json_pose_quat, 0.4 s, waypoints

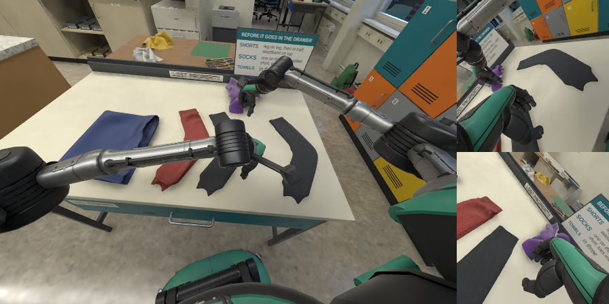R 635 -266 847, 0 0 -100, 99 13 0, 42, tips 15 18 124, 21 75 125, 4 76 125, -13 76 122, -27 78 109. L 365 -173 848, -1 1 -100, -66 75 1, 41, tips 15 -19 124, 21 -75 125, 4 -75 126, -13 -76 121, -28 -78 109. Base. Head -17 41. Camera 162 -25 1227, 58 -22 -79, -29 -96 6
{"right": {"position": [0.635, -0.266, 0.847], "rotation": [0.000, 0.659, 0.752, -0.001], "gripper": 0.042, "thumb": [0.015, 0.018, 0.124], "index": [0.021, 0.075, 0.125], "middle": [0.004, 0.076, 0.125], "ring": [-0.013, 0.076, 0.122], "little": [-0.027, 0.078, 0.109]}, "left": {"position": [0.365, -0.173, 0.848], "rotation": [0.004, 0.355, -0.935, -0.006], "gripper": 0.041, "thumb": [0.015, -0.019, 0.124], "index": [0.021, -0.075, 0.125], "middle": [0.004, -0.075, 0.126], "ring": [-0.013, -0.076, 0.121], "little": [-0.028, -0.078, 0.109]}, "base": [0.000, 0.000, 0.000], "head": [-0.300, 0.720]}

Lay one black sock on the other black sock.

{"right": {"position": [0.620, -0.313, 0.835], "rotation": [-0.001, 0.659, 0.752, -0.002], "gripper": 0.043, "index": [0.021, 0.076, 0.125]}, "left": {"position": [0.347, -0.220, 0.835], "rotation": [0.000, 0.355, -0.935, -0.003], "gripper": 0.042}}
